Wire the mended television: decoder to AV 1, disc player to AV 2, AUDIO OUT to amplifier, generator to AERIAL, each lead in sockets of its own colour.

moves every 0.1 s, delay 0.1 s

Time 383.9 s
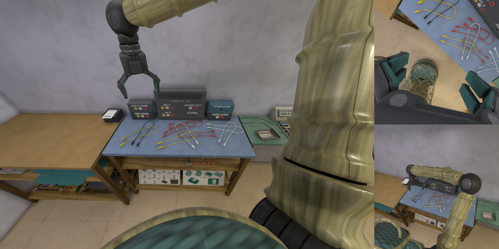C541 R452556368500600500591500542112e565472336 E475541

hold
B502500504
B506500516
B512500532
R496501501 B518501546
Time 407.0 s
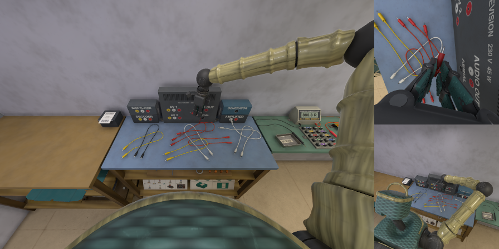C546 R520619396491599506554500584011e618514333 E500546

R554480493499534499500e532482464
R556484493499534499500e532485464
R558489494500534499500e531489465
R558494494500533499500e529493466
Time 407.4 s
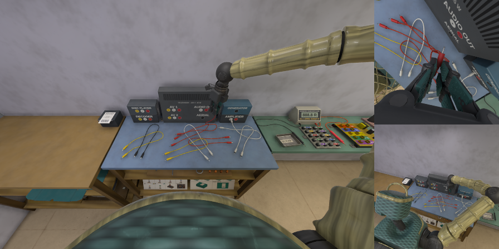C546 R544613393495599509588500548011e632508318 E500546

R559498495499532499500e529497467
R560503495499532499500e527500469
R561507495500532499500e525502471
R561509495500531499500e525504471
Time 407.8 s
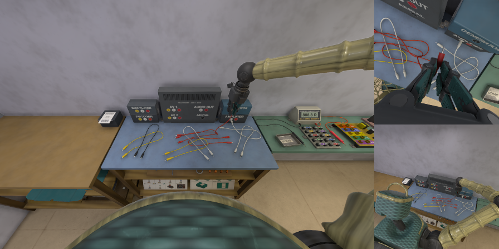C546 R569613391499600510600501503011e644508304 E500546

R561509495500530499500e524506472
R562509495500529499500e523508472
R564508495499527499500e523510472
R565507495499524499500e523513471
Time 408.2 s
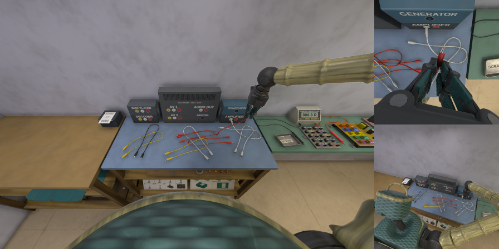C546 R593616389502600509594501466011e652510294 E500546

R566505495500520499500e523515471
R567504495500517499500e522516470
R567502495500513499500e521518471
R567502495500509498500e520520472
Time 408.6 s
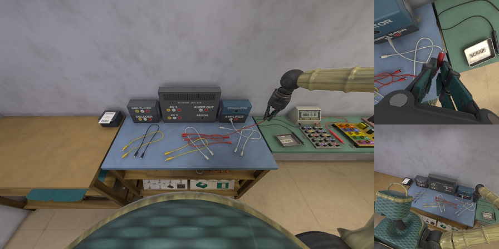C546 R624619387504600508580501440011e665520278 E500546

R567500496500507498500e518520473
R568500495499507499500e516521475
R566500495499506499500e514520478
R563500496500505499500e511517482
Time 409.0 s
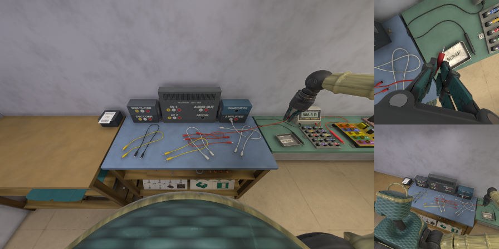C546 R653619384505600507574501432011e673529267 E500546

R553499496500505498500e508513486
R538499497
R522499498500502499500
R508499499500501499500
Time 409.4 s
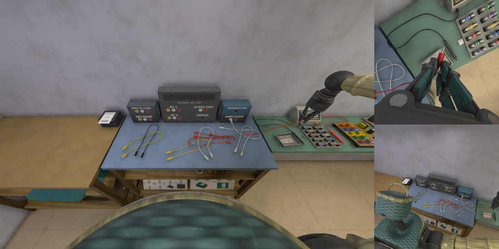C546 R669619383506600507570501429011e674534263 E500546

hold
hold
hold
hold
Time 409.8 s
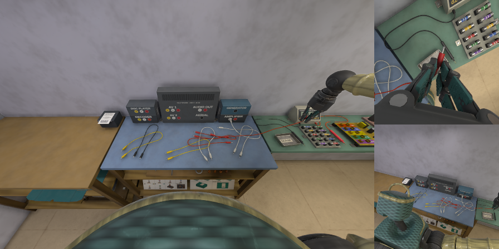C546 R668619383507600507570500428011e672533263 E500546

hold
R497499500
R497499500
hold
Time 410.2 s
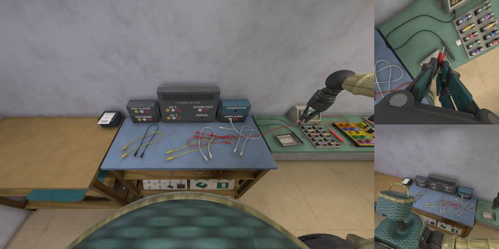C546 R668618383507600507570500428011e673532263 E500546

hold
hold
hold
R500489500500499500500
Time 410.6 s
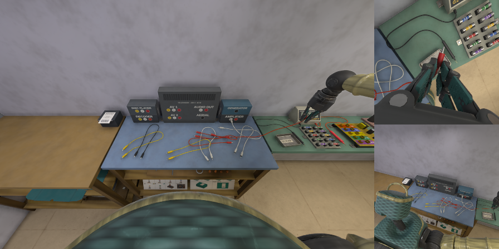C546 R669618383507600507570500428011e675533263 E500546

R498475500500497500500e499494496
R494456501500495500500e497488495
R492443502500493500500e495484496
R490434503500492499500e493479497
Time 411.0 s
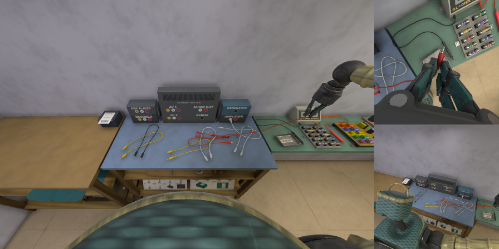C546 R667603384506600508575501433011e672528260 E500546

R489431503499492499500e491477499
R488431502499492500500e490477501
R487432502499491500500e490478501
R485433503500490499500e489478502
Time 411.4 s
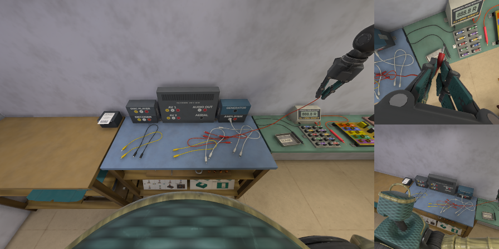C546 R662577385505600508581500442011e667520260 E500546

R481435504500489499500e487477504
R474440504500488500500e486478506
R467444504500486500500e486478507
R461451504500484500500e485479508
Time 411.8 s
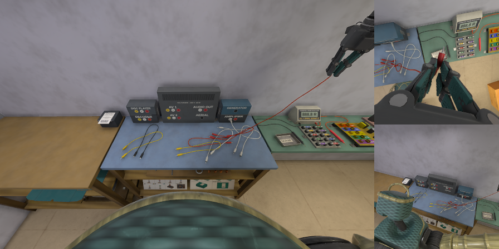C546 R652546386505599509591500460011e661505263 E500546

R457456504500483501500e484479510
R454460505500482501500e483480511
R451463505500481501500e481479513
R446463505500481500500e479479514
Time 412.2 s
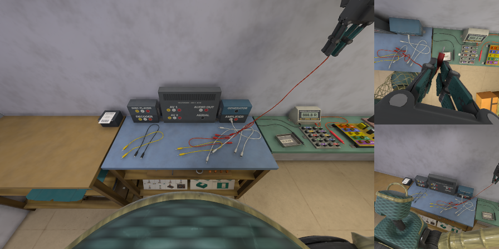C546 R636530388502600510598500482011e656498266 E500546

R443462504500481500500e478478515
R445463504500482500500e478480515
R451466504500483500500
R465476503500487501500
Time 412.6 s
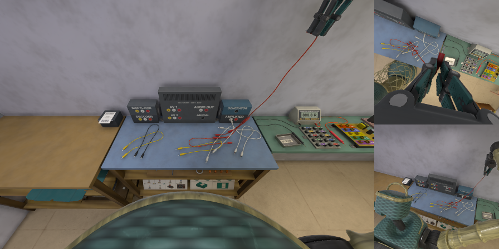C546 R611513390500600510599499512011e645487273 E500546

R478484502500492501500
R489492501500496501500
hold
hold
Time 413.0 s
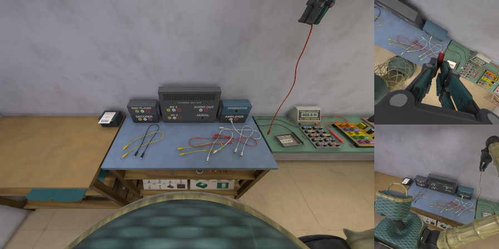C546 R604508391498600510598500520011e641484275 E500546

hold
hold
hold
R500500499
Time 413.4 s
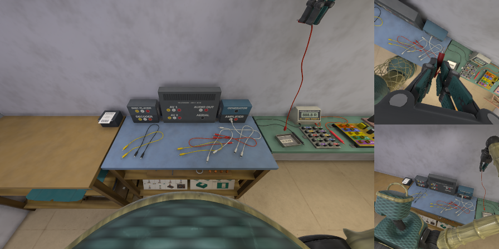C546 R605509391498600510598500520011e641484275 E500546

R501500499
hold
hold
hold
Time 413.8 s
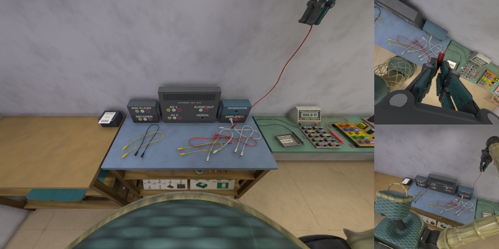C546 R605509390498600510598500520011e641484275 E500546

hold
hold
hold
hold
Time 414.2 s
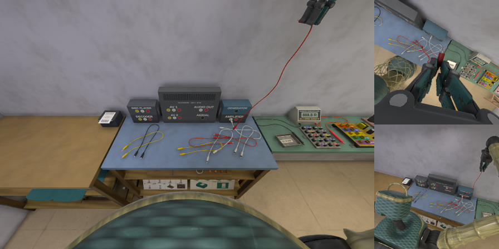C546 R605509391498600510598500520011e641484275 E500546

hold
hold
hold
hold
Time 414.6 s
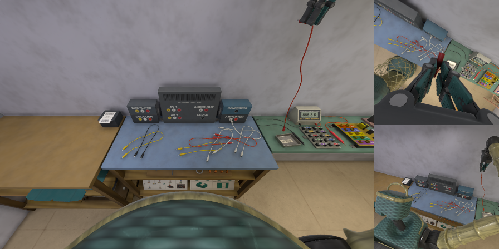C546 R605509391498600510598500520011e642484275 E500546

hold
hold
hold
hold
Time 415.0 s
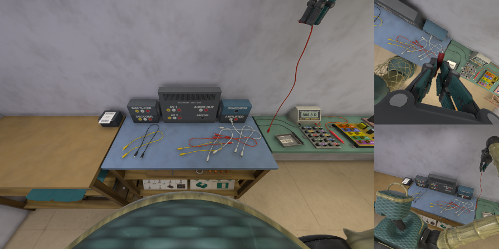C546 R605509391498600510598500520011e642484275 E500546

hold
hold
hold
hold
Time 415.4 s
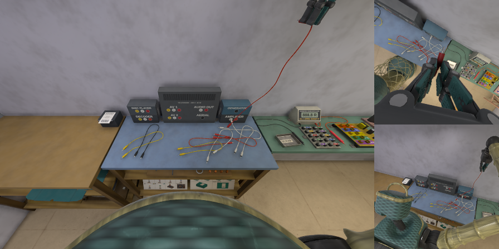C546 R605509391498600510598500520011e642484275 E500546

hold
hold
hold
hold
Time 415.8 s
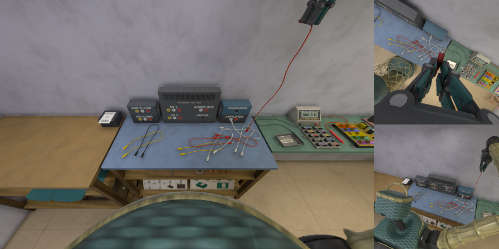C546 R605509391498600510598500520011e642484275 E500546

hold
hold
hold
hold
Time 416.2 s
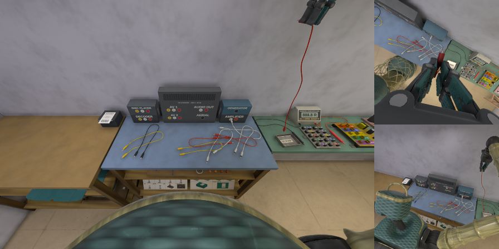C546 R605509391498600510598500520011e642484275 E500546

hold
hold
hold
hold
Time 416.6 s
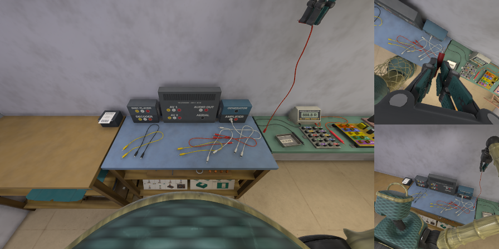C546 R605509391498600510598500520011e642484275 E500546

hold
hold
hold
hold
